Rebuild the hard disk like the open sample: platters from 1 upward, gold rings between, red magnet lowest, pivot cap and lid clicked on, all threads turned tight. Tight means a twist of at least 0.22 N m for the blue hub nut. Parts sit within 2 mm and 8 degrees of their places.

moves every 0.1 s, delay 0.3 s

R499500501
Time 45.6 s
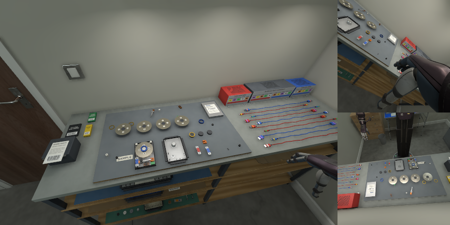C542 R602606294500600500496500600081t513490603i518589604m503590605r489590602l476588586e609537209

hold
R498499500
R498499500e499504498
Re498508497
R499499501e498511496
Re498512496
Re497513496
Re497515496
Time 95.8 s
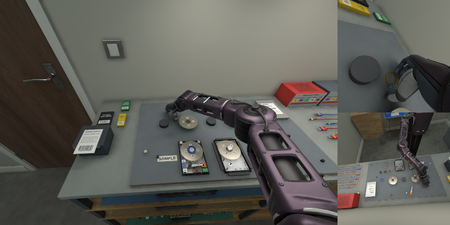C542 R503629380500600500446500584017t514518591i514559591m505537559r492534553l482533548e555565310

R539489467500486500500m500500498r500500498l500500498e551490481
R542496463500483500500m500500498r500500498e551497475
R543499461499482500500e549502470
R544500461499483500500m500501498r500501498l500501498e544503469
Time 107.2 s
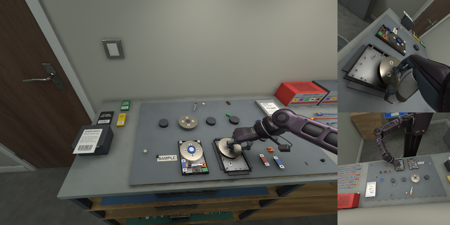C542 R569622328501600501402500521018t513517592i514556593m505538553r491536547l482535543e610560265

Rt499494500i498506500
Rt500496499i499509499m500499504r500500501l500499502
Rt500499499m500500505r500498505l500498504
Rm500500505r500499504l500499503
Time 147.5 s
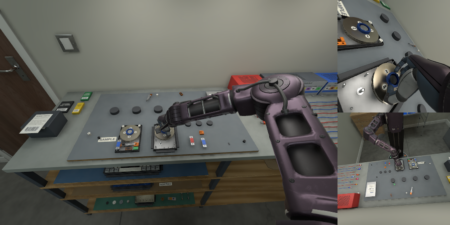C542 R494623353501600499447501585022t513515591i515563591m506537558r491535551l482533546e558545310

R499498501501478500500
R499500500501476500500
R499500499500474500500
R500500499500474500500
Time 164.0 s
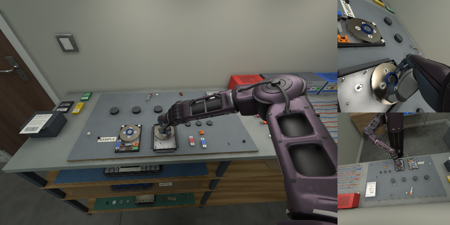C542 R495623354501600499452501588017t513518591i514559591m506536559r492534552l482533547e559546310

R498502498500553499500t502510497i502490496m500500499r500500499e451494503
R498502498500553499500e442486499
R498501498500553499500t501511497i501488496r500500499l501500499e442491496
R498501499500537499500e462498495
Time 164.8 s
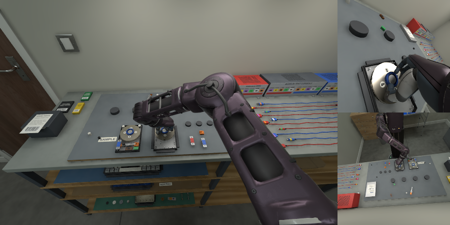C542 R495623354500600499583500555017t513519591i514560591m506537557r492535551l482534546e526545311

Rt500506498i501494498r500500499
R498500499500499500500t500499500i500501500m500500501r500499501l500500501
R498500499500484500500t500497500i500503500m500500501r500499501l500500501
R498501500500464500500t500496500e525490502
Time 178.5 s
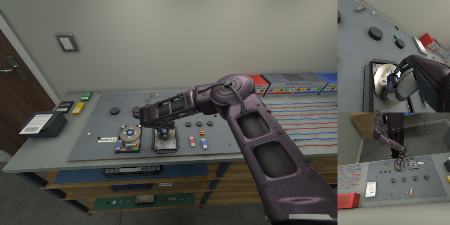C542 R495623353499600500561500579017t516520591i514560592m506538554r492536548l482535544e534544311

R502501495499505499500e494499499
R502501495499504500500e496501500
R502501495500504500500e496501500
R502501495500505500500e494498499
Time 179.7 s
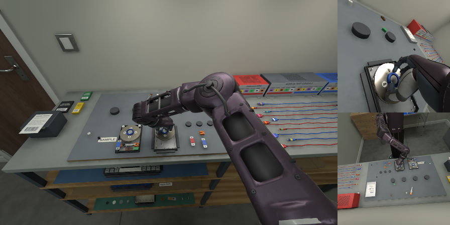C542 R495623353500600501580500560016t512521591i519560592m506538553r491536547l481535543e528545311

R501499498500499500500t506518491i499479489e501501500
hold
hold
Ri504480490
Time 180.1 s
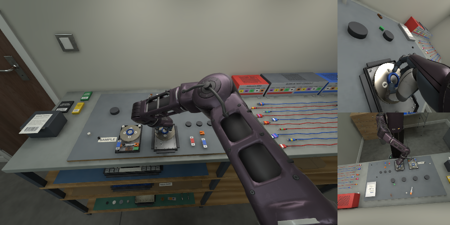C542 R495623353500600500583500556016t512521591i519560592m506538553r491536547l481535543e527545310

hold
R500499498500500500500
hold
hold
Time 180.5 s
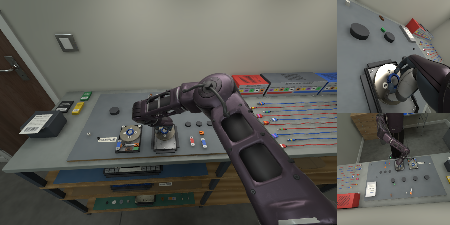C542 R494623354500600501581500559017t514520591i515560592m506538553r491536547l481535543e527545311

hold
hold
R499499499500500500500
hold
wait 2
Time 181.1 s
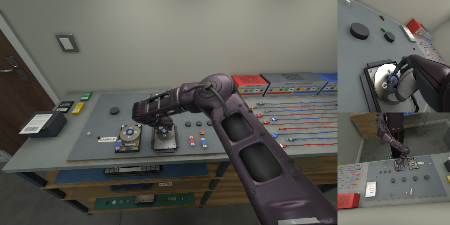C542 R494623354499600501581500559017t515520591i515560592m506538553r491536547l481535543e527545311

R499499499500500500500
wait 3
Rt503517493i502483491
Rt501507498i500492497
Rt500499500i500501500
Rt501497500i501503500
Rt500494501i500505500
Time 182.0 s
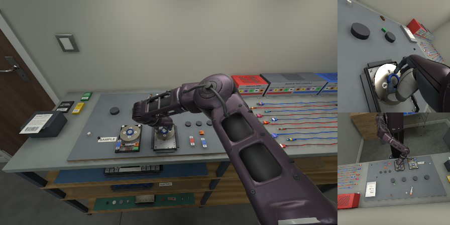C542 R494623355499600501580500560017t514519591i514560592m506538553r491536547l481535543e527545311

Rt500495500m500500501r500499501l500500501
Rt499497499m500499505r500500503
Ri499501499m500500505r500499504l501498504
Rm500500505r501497504l501498505
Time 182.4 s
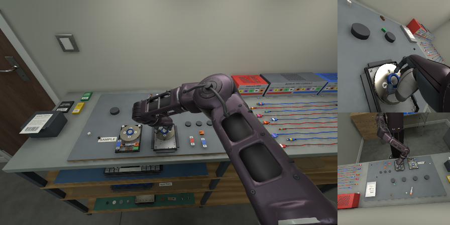C542 R494623355499600501580500560023t514515592i514564592m506538553r491536547l481535543e527545311

R500497498500501500500i500500499m500500505r500498505
R501494496500503499500
R501491496l500500501e497492499
R500491498r500500502l500500501e498489498
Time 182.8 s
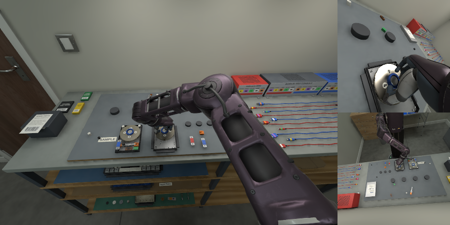C542 R494623355499600500580500560024t514514590i513565592m506537558r492534552l482533547e527546311

R499493499l500500501e500494499
Rm499500501e500499500
Rl501500501
hold
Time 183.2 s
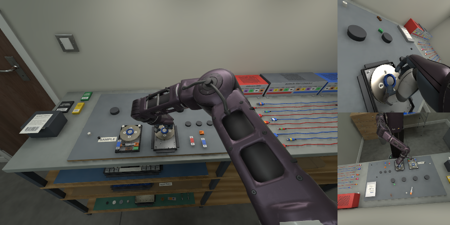C542 R494620354500600500582500558024t514514590i514565591m506537562r491534555l482533549e527542311

Rt500503500i500497500
R502496498500495500500t500504500i500495500
R505492497500488500500t500504500
R509493497501480500500t500503500i500495500
R511496496500473500500i500495500
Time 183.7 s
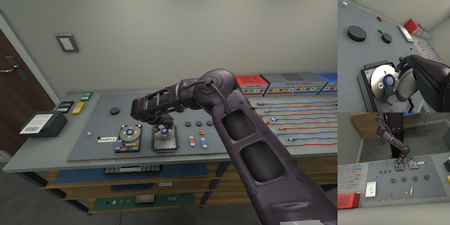C542 R494620354500600500582500557023t514514590i514564591m505537562r492534556l482533550e526542311

R513498495500469500500t500502500
R514499494500466500500t500503500i500497500e543494498
R514500494499466500500t500503500e550505497
R514500495500465500500i500499500e556513494
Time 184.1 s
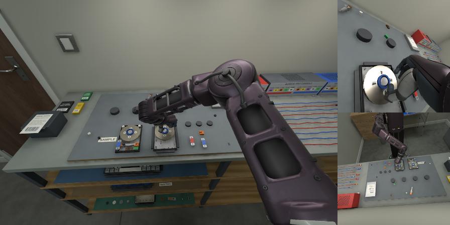C542 R499617353500600501558500582015t514519590i514557591m505537562r492534556l482533550e539535311

R514499495500466501500t501502499i501496499m500500499r500500499e550511491
R514499495500465501500t501500500i500499500m501500500r500501500e549510487
R514500494500465500500t500502499i500497499r500500499e541508486
R515500494500465500500t500501501i499501501m500500501r500500501e538507484
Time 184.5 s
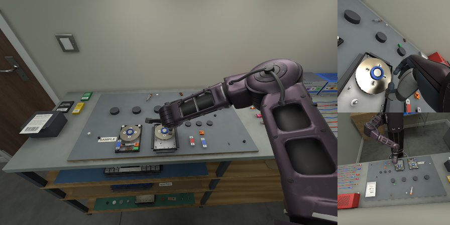C542 R505617351500600500509500600012t514522590i514556591m505537562r492534556l482533550e561539308

R514499495500466500500e534509484
R514500495500466500500e527509486
R512500495500468500500i500501500e516499490
R511500496500471500500r500500499e507492494
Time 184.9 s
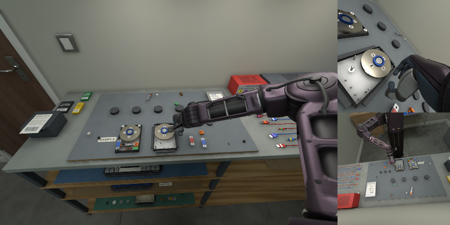C542 R510617349499600500464500593009t514524590i515554591m506537562r492534555l482533550e574541303

R510499497501473499500e509502494
R511499497501473499500e516524492
R512500495500470500500e517534491
R513501495500468500500e510531495
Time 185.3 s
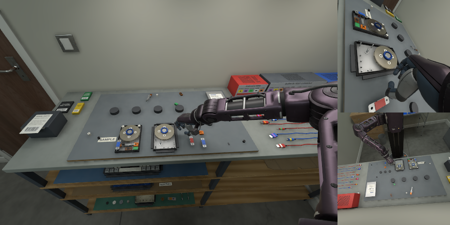C542 R517617347499600500422500563010t514524591i515555592m505537563r492534556l482533550e583542298

R512502494500467500500
R510506495500470500500
R508511496500477500500
R504509498500486500500
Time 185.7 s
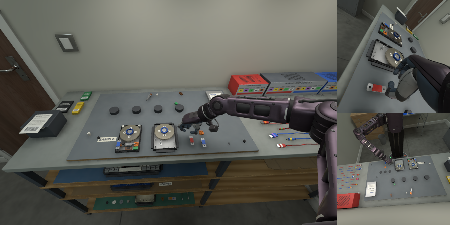C542 R522617345500600500403500523010t514524591i515555592m505537563r492534555l482533550e587555296

R501503499
hold
hold
R498504494501500499500
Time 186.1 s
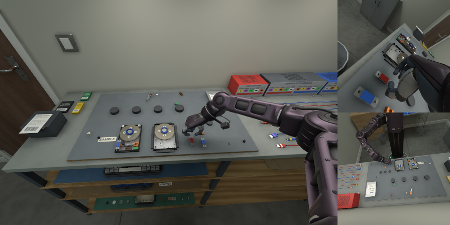C542 R525621344499600499400499495010t514524591i515555592m505537563r492534555l482533550e585559297

R497508491
R498509493
R499509496
R499507498
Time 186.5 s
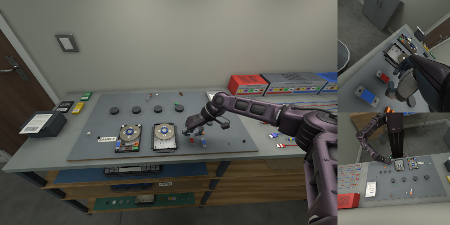C542 R525622343500600500400500495010t514524591i515555592m505537563r492534555l482533550e586560296

R499504499
R499501499
hold
hold
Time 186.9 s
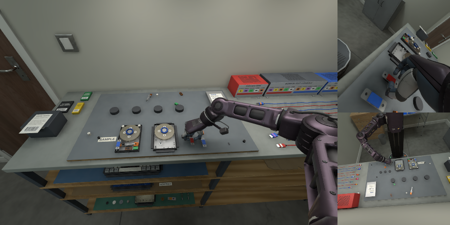C542 R525625342500600500400500495010t514524591i515555592m505537563r492534555l482533550e586561296

Rt500505500i500495500
hold
Ri500495500
Ri501494500
Ri501494500
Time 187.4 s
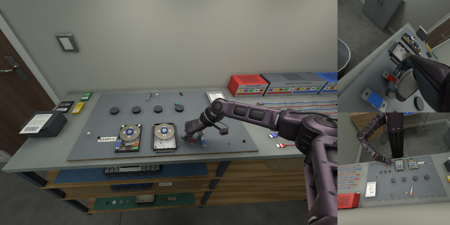C542 R525626342500600500400500495007t514526591i515554592m505537563r492534555l482533550e586561296

Rt500498499i500498499m500500499
Rt501502497i501497497m500500498r500500498l500500499
Rm500500497l500500498
Rt501506498i501495498m500500497r500500497
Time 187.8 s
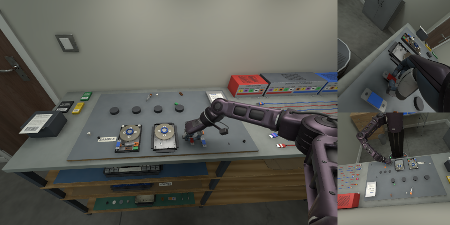C542 R525626342500600500400500495003t514527592i515549593m505536563r492534555l482533550e586561296

Rt501507498m500500497l500500498
R497494499i501494498m500500497r500500498l500500498
R495484498t501508497i501493497r500500498e501490500
R483480497i501492496m500500497r500500498l501501498e497486503
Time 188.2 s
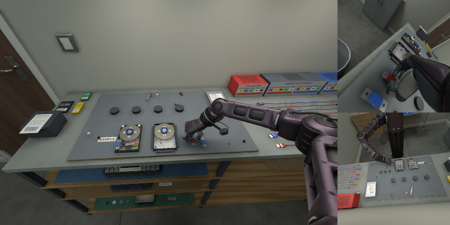C542 R525626342500600500400500495004t515526590i516549592m505537559r492534553l482533548e586561296

R466485496t501508496r500500498e486489511
R452492495e476493517
R444496494m500500498r500500498l500500498e471495518
R443498493e467497518
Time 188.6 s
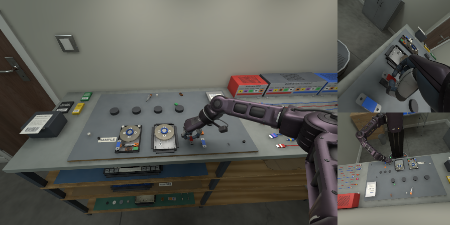C542 R520620341500600500400500495003t515527591i515549592m505537556r492534551l482534546e583557299

R447499493e466497516
R456502494m500501499r500501499l500501499e469500513
R468508496e477503508
R482508498
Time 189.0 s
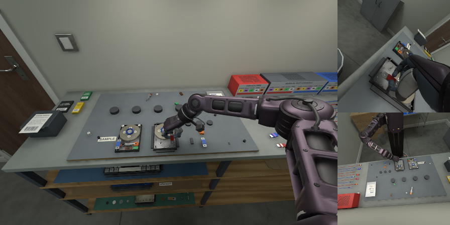C542 R500618339501600500400501495003t515527591i515549592m505537554r492534549l482534544e573555305

R493503499
R498500498t500508496r500501499
hold
hold
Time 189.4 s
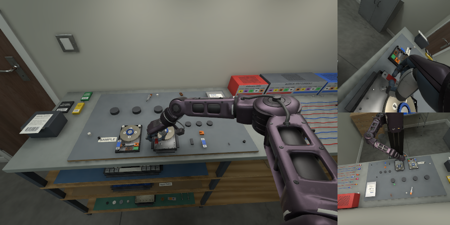C542 R486622338500600500400500495004t515527591i515549592m505538553r492534548l482535543e562557309

hold
hold
R499500500498500501500
R499500500495500501500
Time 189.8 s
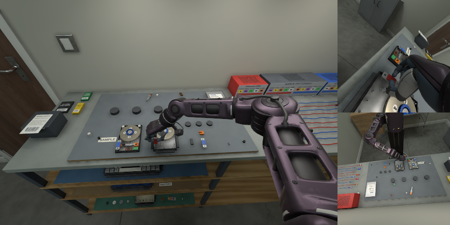C542 R485622338500600500400500495004t515527591i515549592m505538553r492535547l482535543e562557309

R499500500494500501500
R499499500494500502500
R499500500
hold
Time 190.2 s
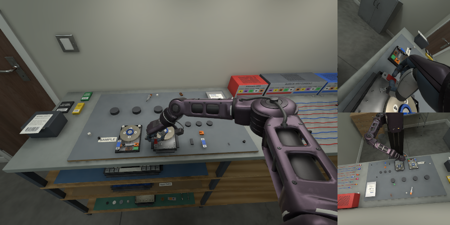C542 R485622338499600495400499495004t515527591i515549592m505538553r492535547l482535543e561559309

R499500499
R499501499500500499500
R499503499
R499504499
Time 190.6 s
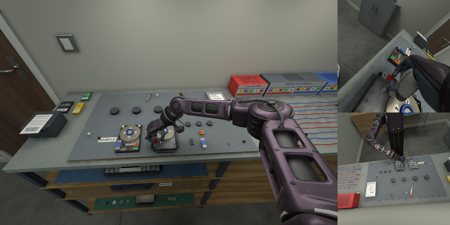C542 R485622338497600491400497495004t515527591i515549592m505538553r492535547l482535543e561561309

R499504499
R499503499
R499502499
hold
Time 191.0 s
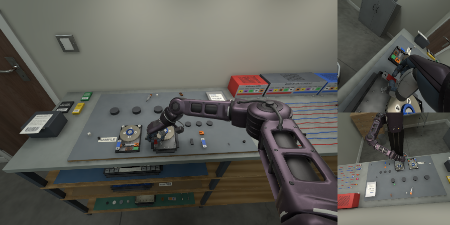C542 R485623338498600491400498495004t515527591i515549592m505538553r492535547l482535543e561562309

hold
R499499499t500506498i501494497r500501500
Rt500502499i500498499
R499498499t500499500i500501500r500499500
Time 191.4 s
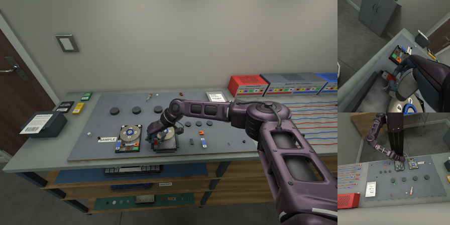C542 R485624338498600491400497495004t515527591i515549593m505538553r492535547l482535543e561562309

Rt500497500i500504500r500499500
R499496499t500495501i499505500
R499495499t500498500i499505500m500499503r500500502l500500501
R499493499m500499506r500499503l501498503
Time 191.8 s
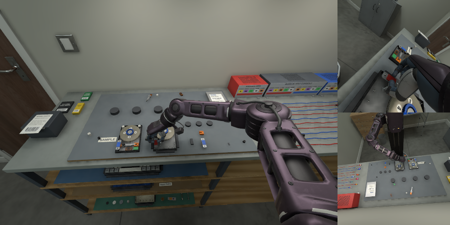C542 R485624338498600491400498495004t514527591i515549593m505538553r492536547l482535543e561562309

R499492499t500501499i500501499m500499506l500498504
R499494499m500500505r500499505l500499502
Rm500500504l500500501
Rl500500501
